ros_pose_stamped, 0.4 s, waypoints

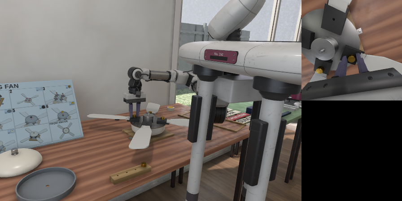R 573 248 105, -1 0 -100, -9 100 0, 28. Base. Camera -510 637 490, 88 -39 -25, -40 -92 4
pose: {position: {x: 0.5734, y: 0.2480, z: 0.1054}, orientation: {x: 0.046, y: -0.999, z: -0.002, w: 0.003}}
gripper: {position: 0.0282}
base: {forward: 0.0000, left: 0.0000, turn_left: 0.000}

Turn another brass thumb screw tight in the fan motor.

pose: {position: {x: 0.5732, y: 0.2477, z: 0.1053}, orientation: {x: 0.511, y: -0.860, z: -0.003, w: 0.001}}
